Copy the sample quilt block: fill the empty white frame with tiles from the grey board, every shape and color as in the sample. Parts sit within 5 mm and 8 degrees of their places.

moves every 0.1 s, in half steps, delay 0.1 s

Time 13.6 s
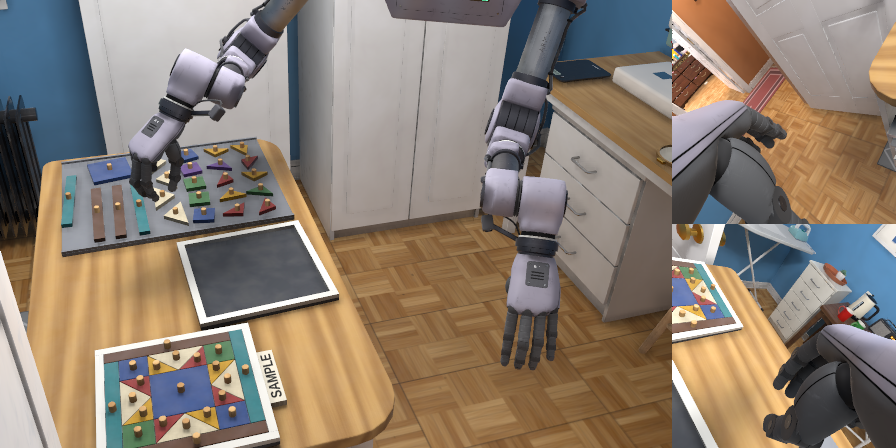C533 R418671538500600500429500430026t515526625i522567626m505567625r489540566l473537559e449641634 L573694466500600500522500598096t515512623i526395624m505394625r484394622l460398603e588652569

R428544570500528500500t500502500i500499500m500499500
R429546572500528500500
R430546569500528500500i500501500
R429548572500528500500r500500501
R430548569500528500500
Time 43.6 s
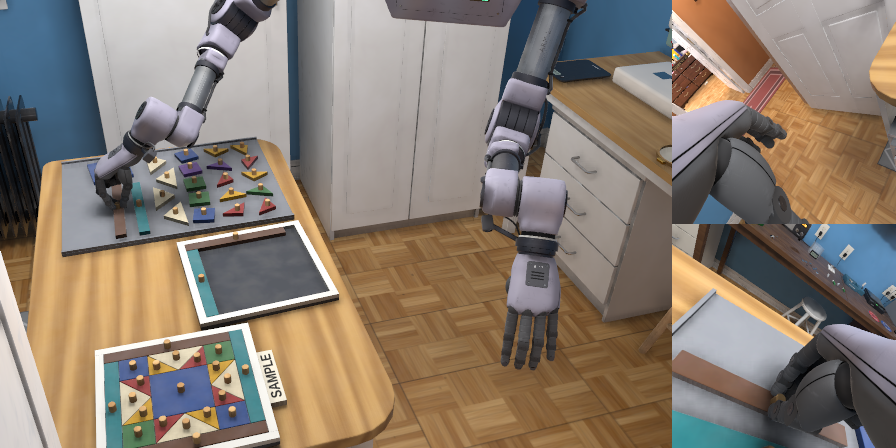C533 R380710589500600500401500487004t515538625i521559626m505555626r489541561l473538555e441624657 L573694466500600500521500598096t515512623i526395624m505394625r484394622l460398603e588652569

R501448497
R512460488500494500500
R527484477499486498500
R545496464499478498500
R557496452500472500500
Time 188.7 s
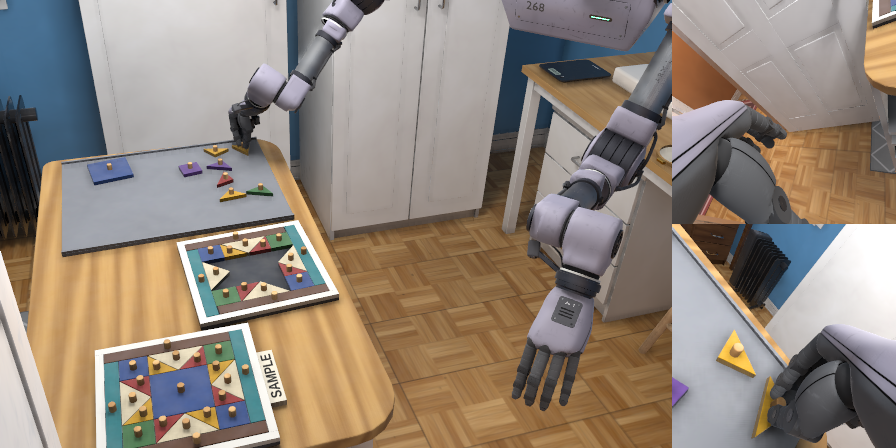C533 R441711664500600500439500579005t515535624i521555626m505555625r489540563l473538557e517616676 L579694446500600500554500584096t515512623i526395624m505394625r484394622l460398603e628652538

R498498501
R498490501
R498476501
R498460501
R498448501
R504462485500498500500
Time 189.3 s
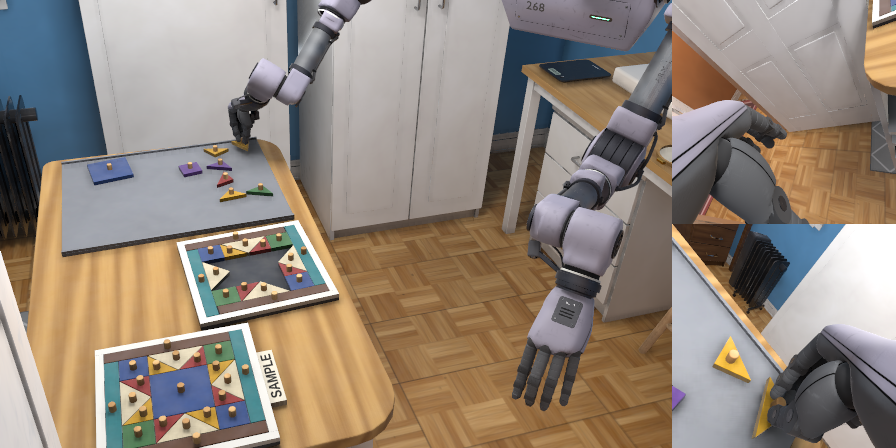C533 R441705664500600500439500579005t515535624i521555626m505555625r489540562l473539556e509601677 L579694446500600500554500584096t515512623i526395624m505394625r484394622l460398603e628652538

R509482465
R515498441499496498500
R516498425
R520496408500494500500
R522496398500494500500
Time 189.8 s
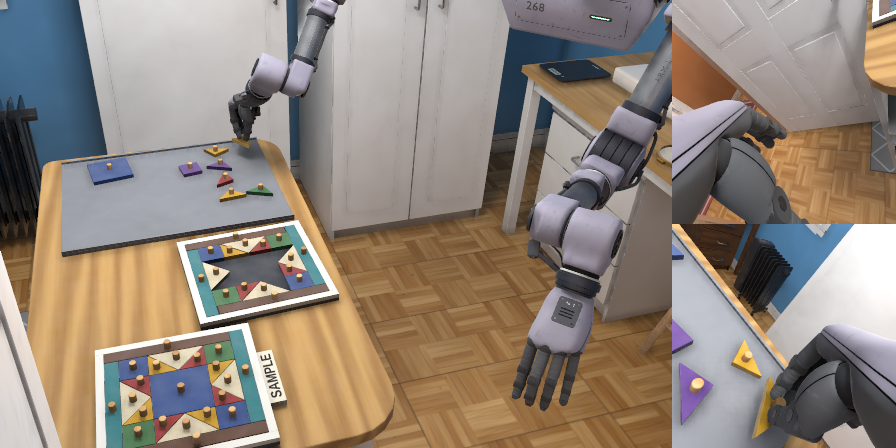C533 R444701652500600500437500578005t515535624i521555626m505555625r489540562l473539556e510605676 L579694446500600500554500584096t515512623i526395624m505394625r484394622l460398603e628652538

R524496393498492501500
R524498388498492501500
R524498393501494502500
R523500391500494500500
R523500391500494500500
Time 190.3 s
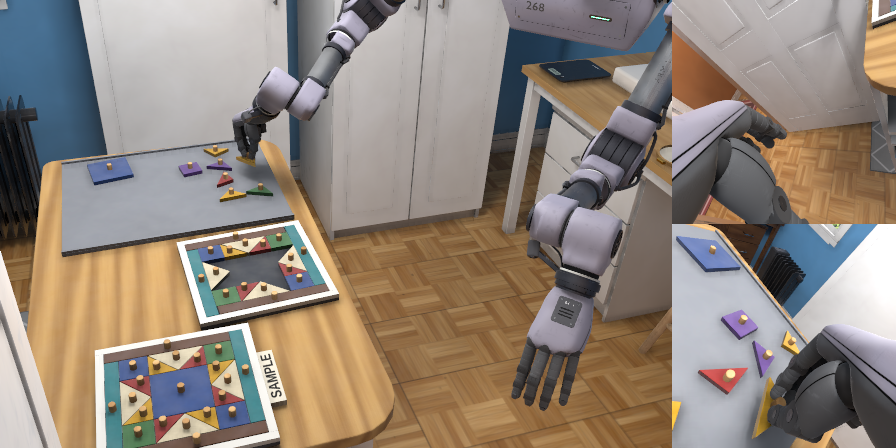C533 R450700624499600500433500574005t515535624i521555626m505555625r489540562l473539556e522633664 L579694446500600500554500584096t515512623i526395624m505394625r484394622l460398603e628652538

R522500389500492500500
R525500390501492502500
R524500393501494502500
R523502391500494500500
R521502392500494500500
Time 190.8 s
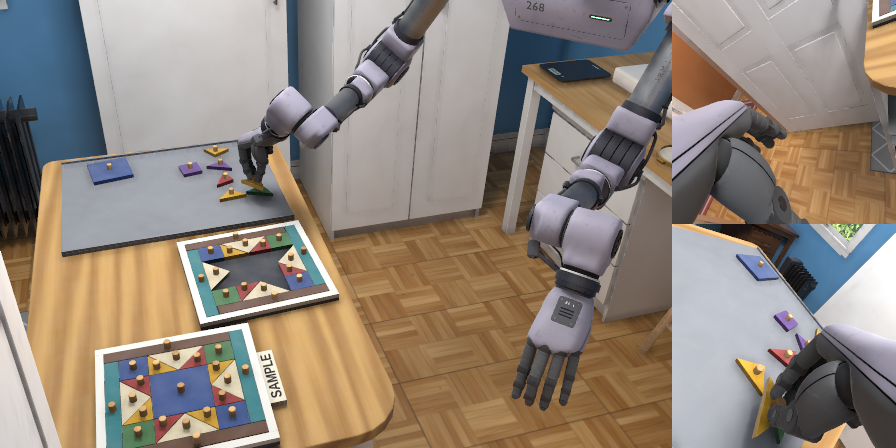C533 R457700596499600500428499570005t515535624i521555626m505555625r489540562l473539556e533652636 L579694446500600500554500584096t515512623i526395624m505394625r484394622l460398603e628652538

R523502391500494500500
R524504393500494500500
R524506393498492501500
R524504393499492503500
R524504393501494502500
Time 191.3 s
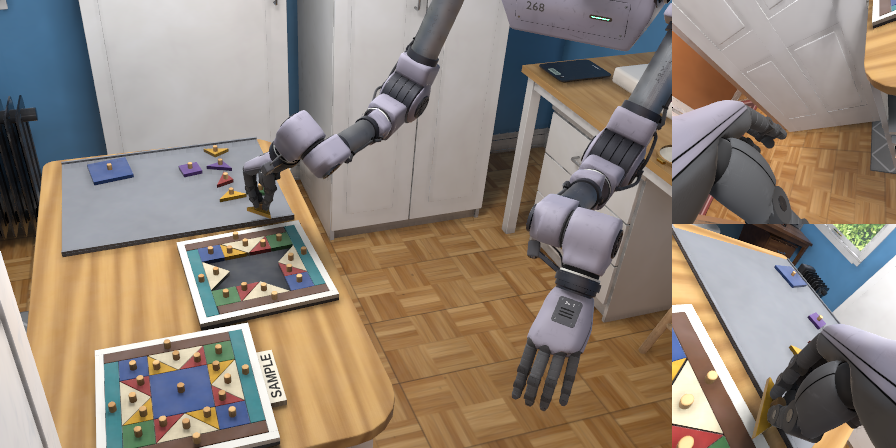C533 R463701569499600500424500565005t515535624i521555626m505555625r489540562l473539556e541657608 L579694446500600500554500584096t515512623i526395624m505394625r484394622l460398603e628652538

R524506393500494500500
R523506391500494500500
R522506393498494501500
R522506398498494501500
R520506408498494501500
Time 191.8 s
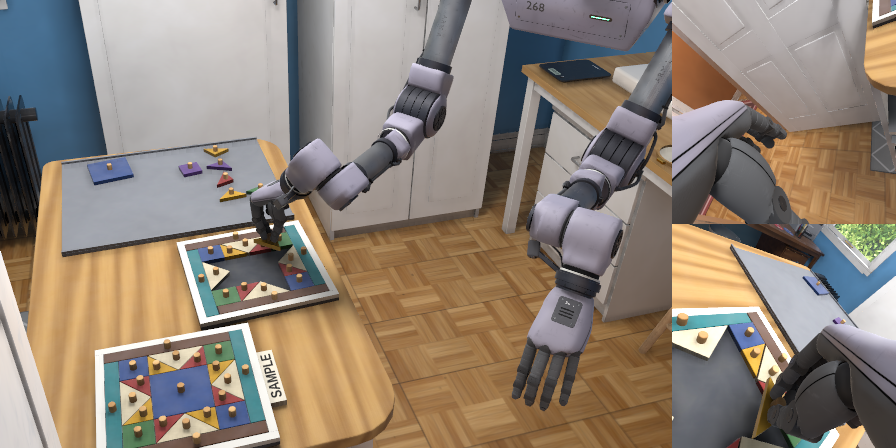C533 R469702541499600500421499561005t515535624i521555626m505555625r489540562l473539556e545652584 L579694446500600500554500584096t515512623i526395624m505394625r484394622l460398603e628652538

R516504425500494500500
R511504447
R507516471
R502530490
R502528499
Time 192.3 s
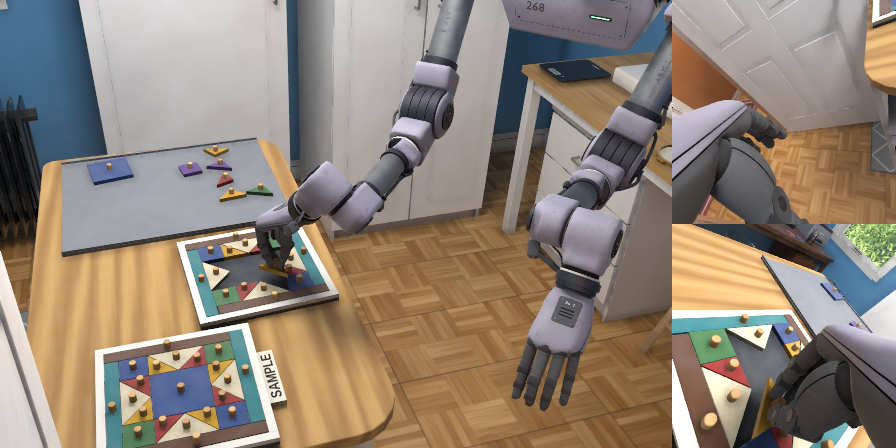C533 R472705527499600500419499559005t515535624i521555626m505555625r489540562l473539556e545646574 L579694446500600500554500584096t515512623i526395624m505394625r484394622l460398603e628652538

hold
hold
hold
R497502499500496500500
R497504499502496499500
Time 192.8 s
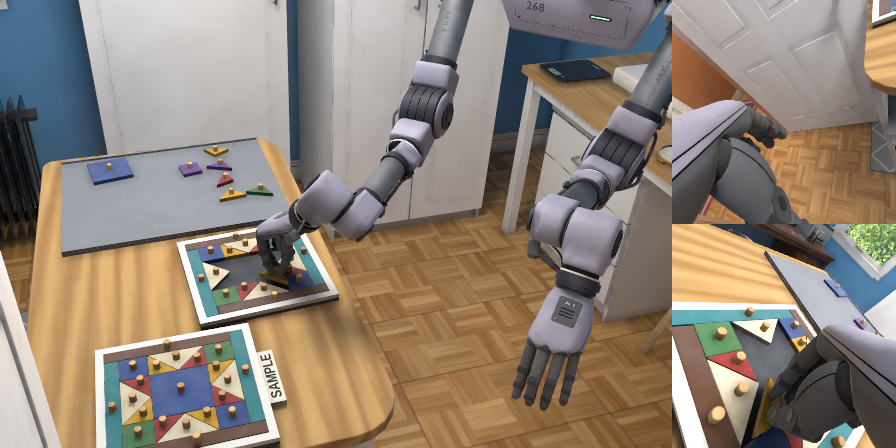C533 R473707527499600500419499559005t515535624i521555626m505555625r489540562l473539556e545646574 L579694446500600500554500584096t515512623i526395624m505394625r484394622l460398603e628652538

R497508499
R497510499
R500512500
R502512499500498500500
R505510496
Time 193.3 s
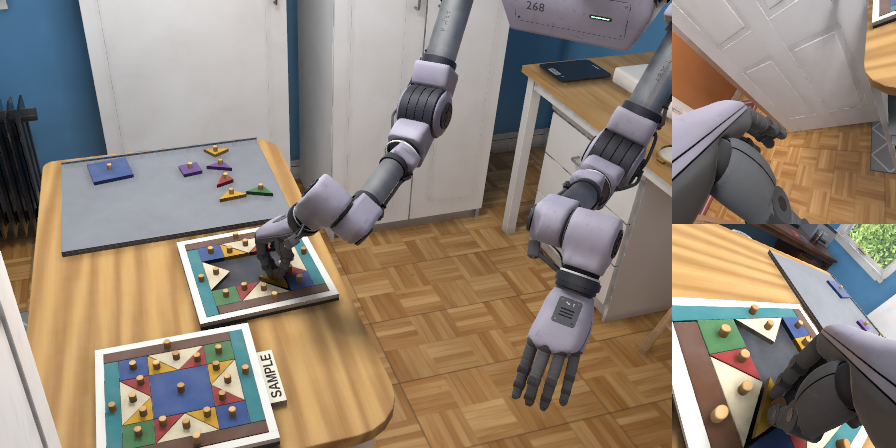C533 R472710526499600501418499557005t515535624i521555626m505555625r489540562l473539556e545646574 L579694446500600500554500584096t515512623i526395624m505394625r484394622l460398603e628652538

R509504491
R508502490
R507500492
R503502497
hold
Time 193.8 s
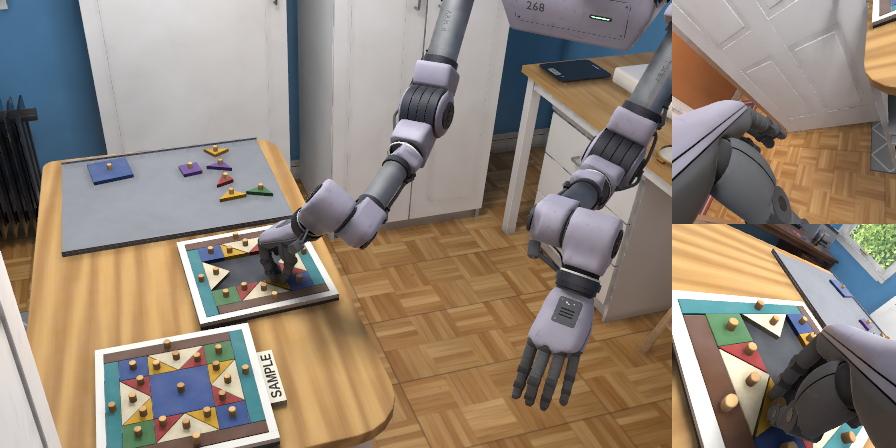C533 R474711525499600501418499557005t515535624i521555626m505555625r489540562l473539556e545645572 L579694446500600500554500584096t515512623i526395624m505394625r484394622l460398603e628652538

R502502499
hold
hold
Rt500502500i500498500
Rt500499500i500499500m500499500
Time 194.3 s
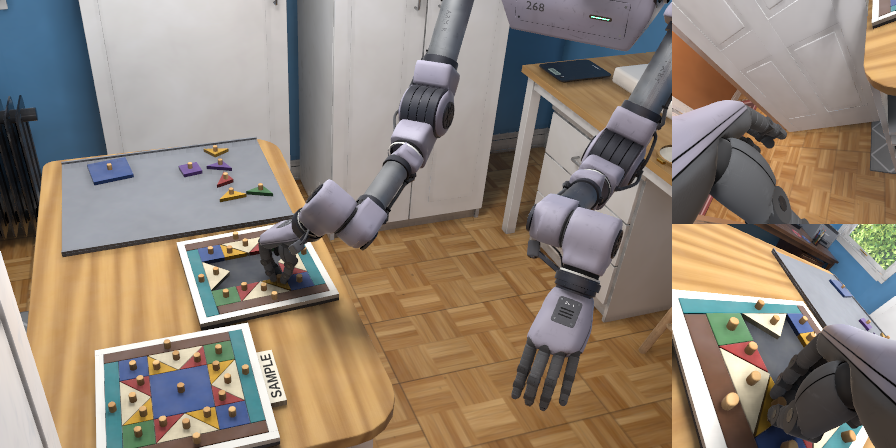C533 R474711525499600501418499557005t515535624i521556626m505555625r489540562l473539556e545645572 L579694446500600500554500584096t515512623i526395624m505394625r484394622l460398603e628652538

Ri500500499m500501500
Rt500499500i500501500
Rt500499500i500501500m500501500
Rt500498500i500501500m500501500
Rt500495500i501505499m500506500
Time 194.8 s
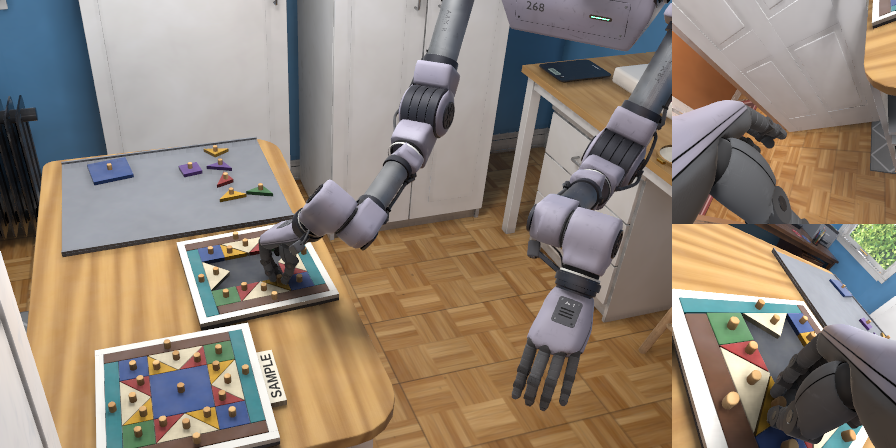C533 R474711525499600501418499557009t514533624i521557626m505557626r489540562l473539556e545645572 L579694446500600500554500584096t515512623i526395624m505394625r484394622l460398603e628652538

R500498500t500492500i501512499m500511499r500500502l500499502
R500492500t500494500i501509499m500508499r500500503
R500484500t500498500i500504500m500504500r500500503l500499502
R500476500r500500502
R497470503i500499500m500499500l500500501
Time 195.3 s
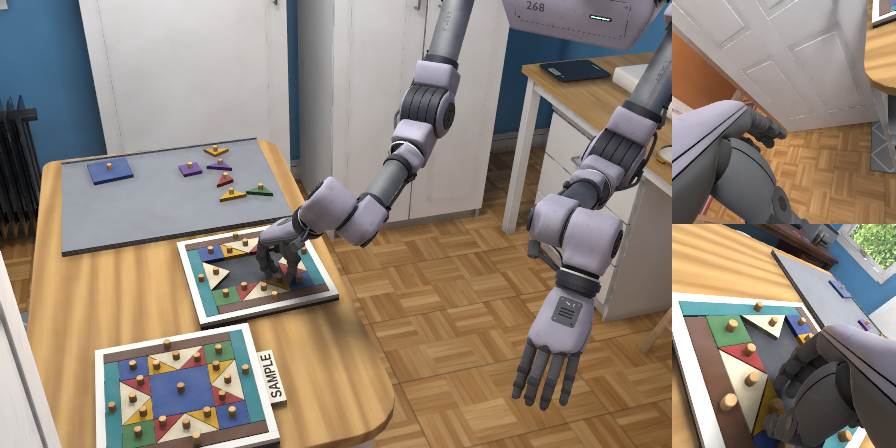C533 R474708525499600501418499557025t514527624i522567625m505567625r489540565l473537559e546646573 L579694446500600500554500584096t515512623i526395624m505394625r484394622l460398603e628652538

R492476517500504500500m500499500r500500501
R487488534500506500500
R480494557500508500500
R473494576500510500500
R466492590500512500500
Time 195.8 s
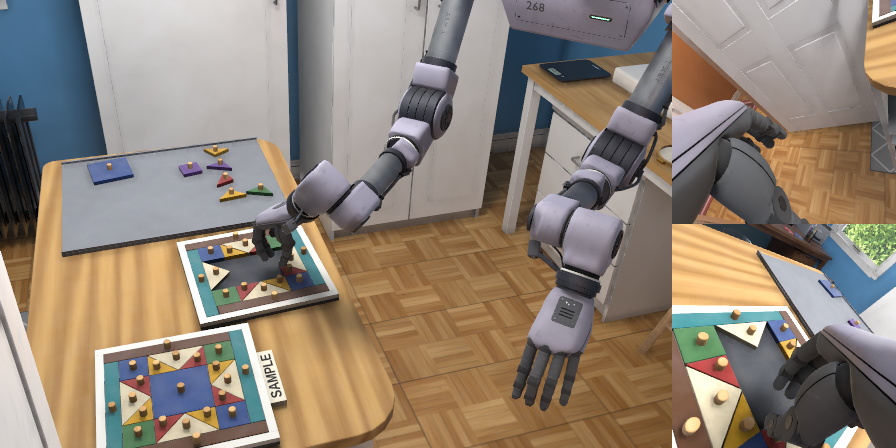C533 R471705533499600500420499560024t514527624i522566625m505566625r489540566l473538559e545649578 L579694446500600500554500584096t515512623i526395624m505394625r484394622l460398603e628652538

R461492599500514500500
R461492603502514499500
R461492603502514499500
R461494603500514500500
R461496603500514500500
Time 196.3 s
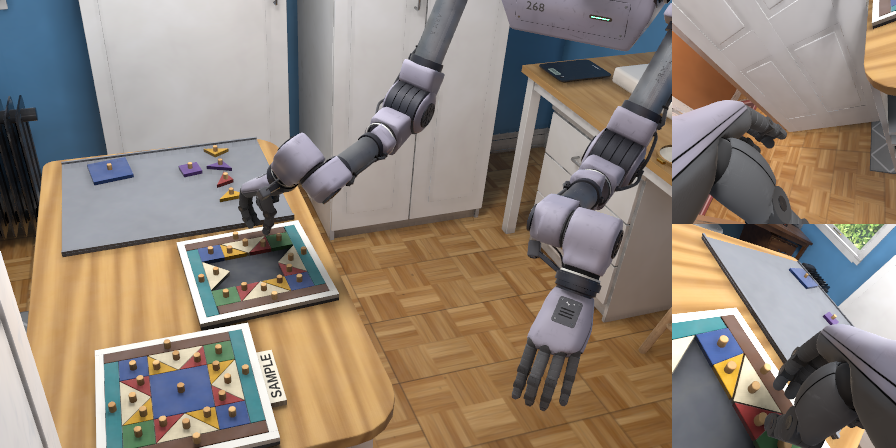C533 R460702561499600500429499570024t514527624i522566625m505566625r489540566l473538559e537654600 L579694446500600500554500584096t515512623i526395624m505394625r484394622l460398603e628652538

R462498601500514500500
R461500603500516500500
R461502603500516500500
R461504603500514500500
R461506603500514500500
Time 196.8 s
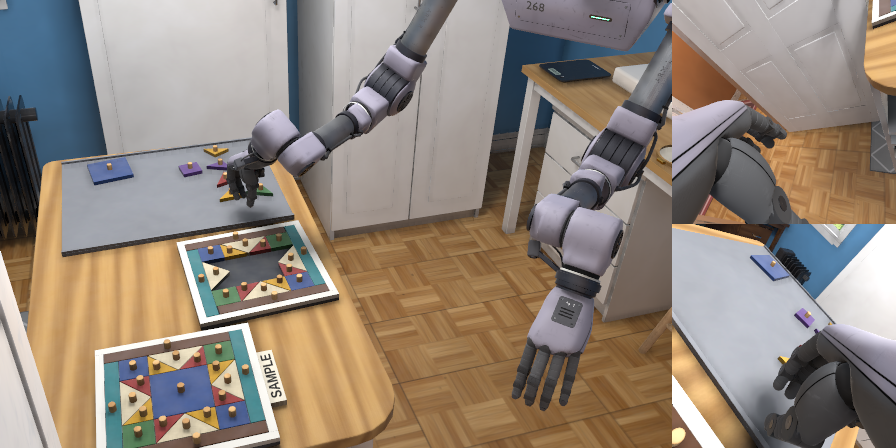C533 R451703585499600500438500578024t514527624i522566625m505566625r489540566l473538559e530653617 L579694446500600500554500584096t515512623i526395624m505394625r484394622l460398603e628652538

R459508604500514500500
R462508601500514500500
R463510602500514500500
R466510594500514500500
R468508585500512500500
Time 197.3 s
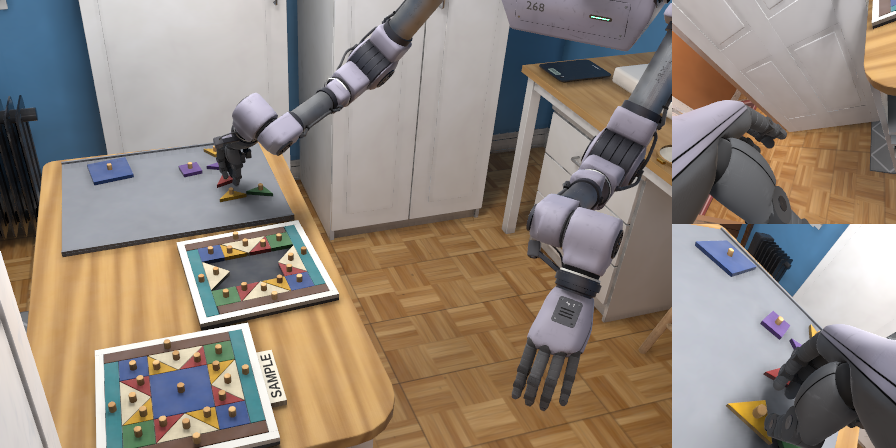C533 R440705611499600500448500585024t514527624i522566625m505566625r489540566l473538559e521646636 L579694446500600500554500584096t515512623i526395624m505394625r484394622l460398603e628652538

R475506566500510500500
R483506549500506500500
R492504526
hold
hold
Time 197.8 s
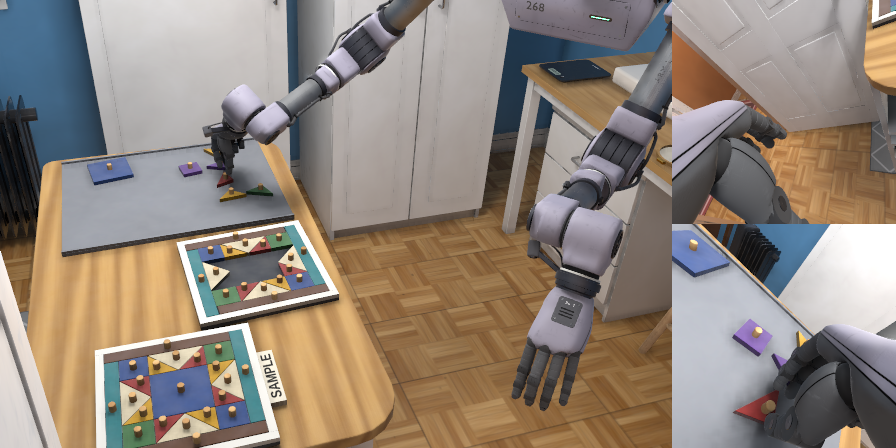C533 R435706624500600499453500588024t514527624i522566625m505566625r489540566l473538559e517640644 L579694446500600500554500584096t515512623i526395624m505394625r484394622l460398603e628652538

hold
R499514498502502499500t501502500i500499500m500499500
R499526498t501505500i500496500m500495500
R501526497
R500518500t500504500i500496500m500495500
Rt500504500i500496500m500495500
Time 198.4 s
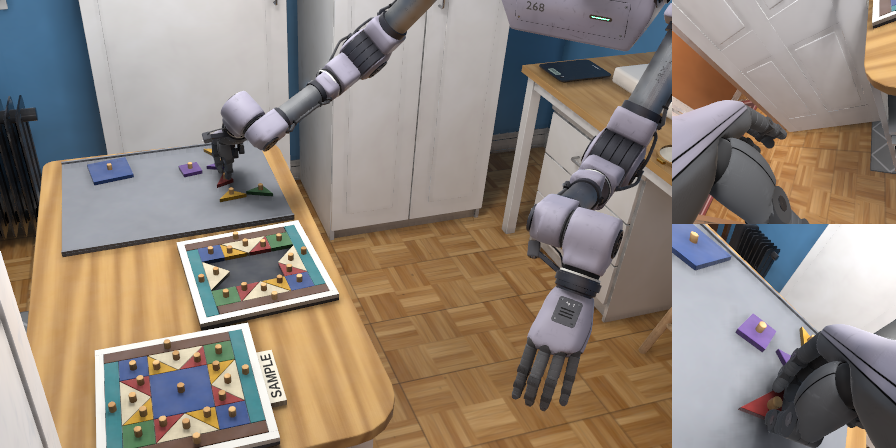C533 R435710624500600500454500589015t515532624i522563625m505561625r489540566l473538559e517642640 L579694446500600500554500584096t515512623i526395624m505394625r484394622l460398603e628652538

Rt500504500i500496500m500495500
Rt500504500i500495500m500495500
Rt500504500i500495500m500495500
Rt499500500i500499500m500495500
Rt500503499i500498499m500499499
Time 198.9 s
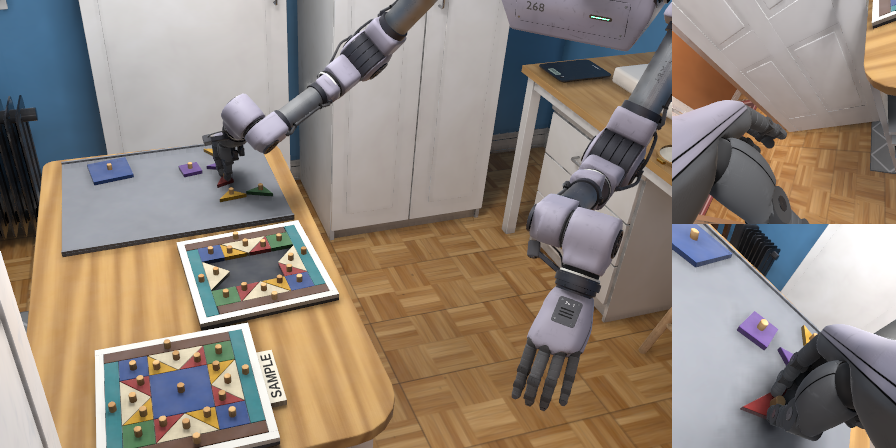C533 R435711624500600500454500589006t515535625i521557626m505554626r489540566l473538559e518643640 L579694446500600500554500584096t515512623i526395624m505394625r484394622l460398603e628652538

Rt500505498r500500498l500500499
Rr500500497l500500498
Rr500500497l500500498
Rt501503499l500501498
R500490500
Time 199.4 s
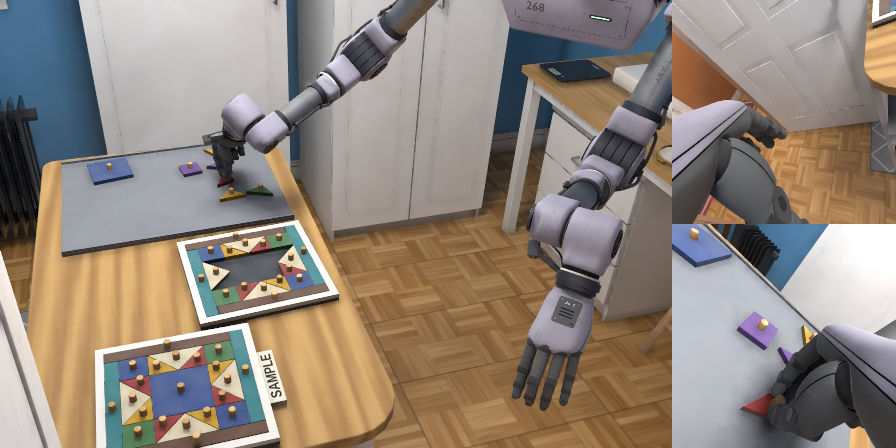C533 R435711624500600500454500589005t515536624i521558625m505555625r489540563l473538557e518643640 L579694446500600500554500584096t515512623i526395624m505394625r484394622l460398603e628652538

R500476500
R500458500
R499450498
R501462487500494500500
R503482472499486498500
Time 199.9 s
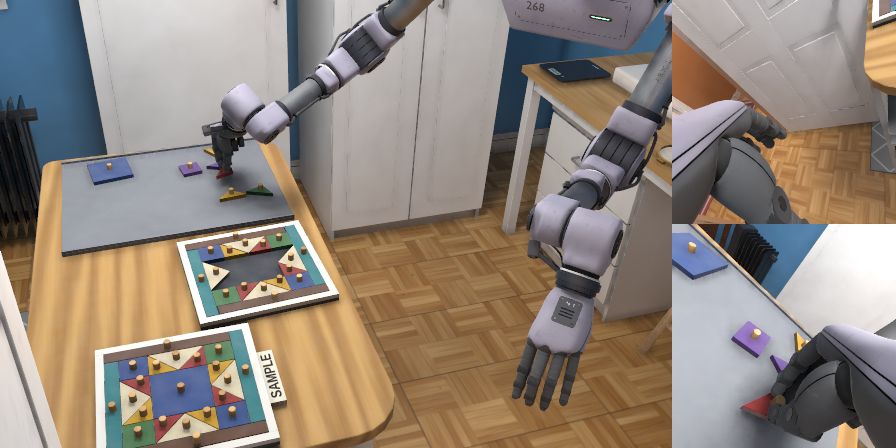C533 R435704624500600500454500589005t515536624i521558625m505555625r489540563l473538556e516640644 L579694446500600500554500584096t515512623i526395624m505394625r484394622l460398603e628652538

R506496451499478498500
R506496436500474500500
R508496422500468500500
R510494416500464500500
R510494414498464501500
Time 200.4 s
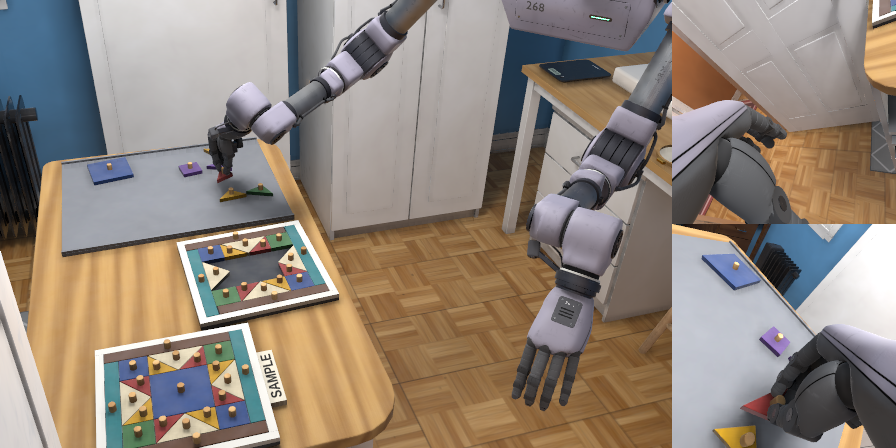C533 R437701608500600500435500576005t515536624i521558625m505555625r489540563l473538556e519644638 L579694446500600500554500584096t515512623i526395624m505394625r484394622l460398603e628652538

R508496415498464501500
R509498413500462500500
R511500412500462500500
R511500412498462501500
R510500414498464501500
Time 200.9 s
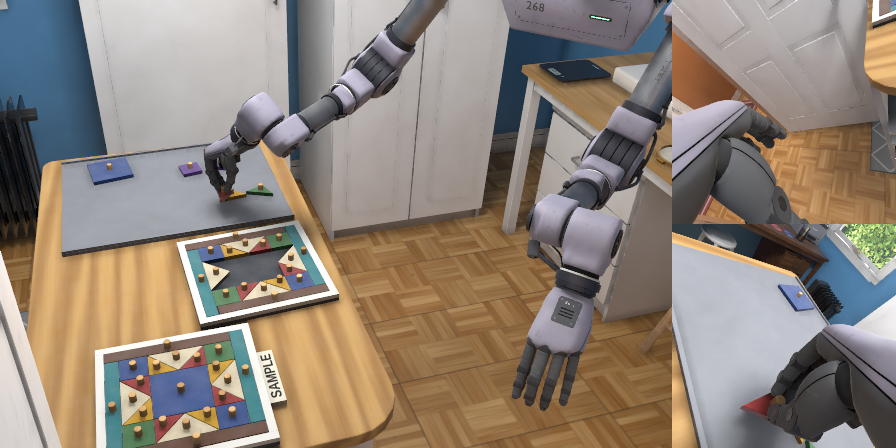C533 R440700586500600500414500551005t515536624i521558625m505555625r489540563l473538556e525650626 L579694446500600500554500584096t515512623i526395624m505394625r484394622l460398603e628652538

R509502413498464501500
R509504413498462501500
R509506413498462501500
R509506413500462500500
R509506413501464502500
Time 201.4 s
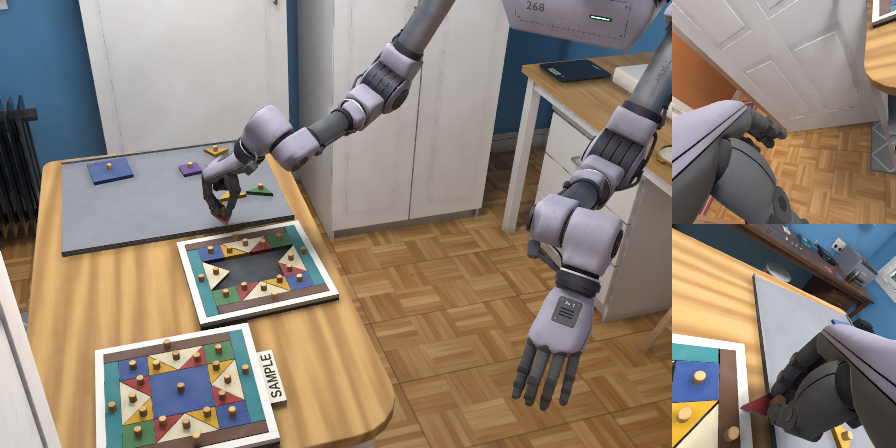C533 R442701564500600500402500520005t515536624i521558625m505555625r489540563l473538556e528652613 L579694446500600500554500584096t515512623i526395624m505394625r484394622l460398603e628652538

R510506414499464503500
R510508421498466501500
R507508429498468501500
R506506445498476501500
R504506461498482501500
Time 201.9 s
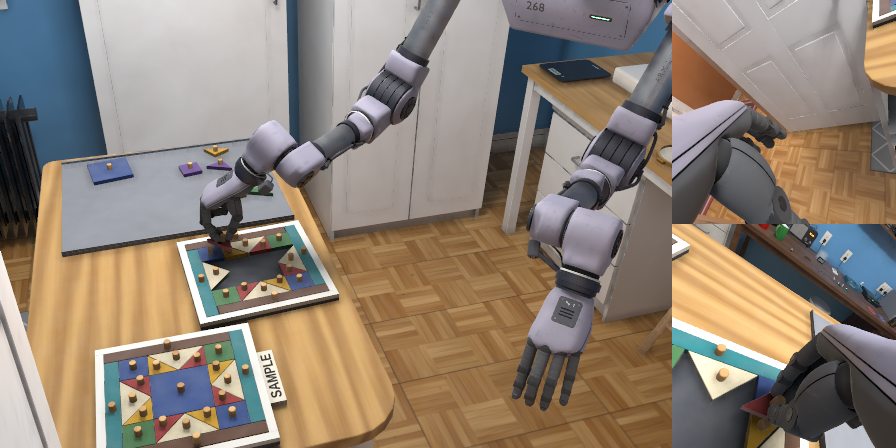C533 R445702545499600500400499492005t515536624i521558625m505555625r489540563l473538556e530652603 L579694446500600500554500584096t515512623i526395624m505394625r484394622l460398603e628652538

R502520479
R500530491500496500500
R502524499
R501510502
hold
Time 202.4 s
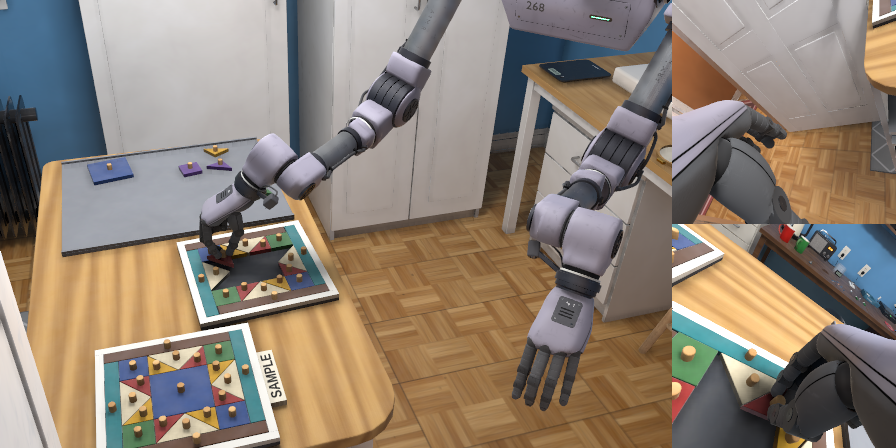C533 R445707540499600499401499483005t515536624i521558625m505555625r489540563l473538556e531651598 L579694446500600500554500584096t515512623i526395624m505394625r484394622l460398603e628652538

hold
R501500502497498503500
R502502504495498504500
R502508504497498503500
R500512500
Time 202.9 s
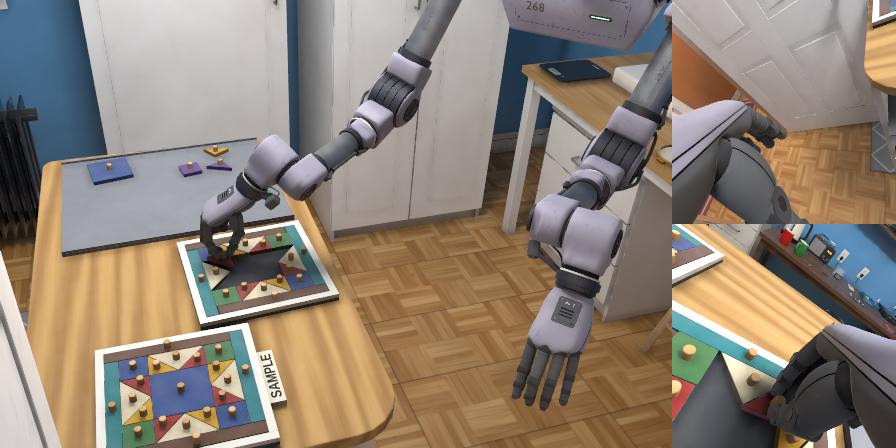C533 R445708540497600497402497483005t515536624i521558625m505555625r489540563l473538556e532652600 L579694446500600500554500584096t515512623i526395624m505394625r484394622l460398603e628652538

R499514498
R498512501
R492508501
R486504502
R486500502
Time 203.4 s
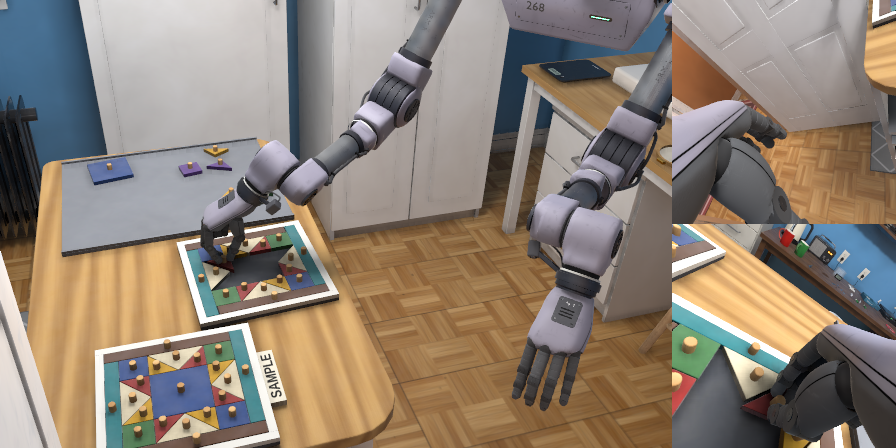C533 R444711540497600497402496482005t515536624i521558625m505555625r489540563l473538556e531651599 L579694446500600500554500584096t515512623i526395624m505394625r484394622l460398603e628652538

R490500502
R496502500
hold
R500502500
hold
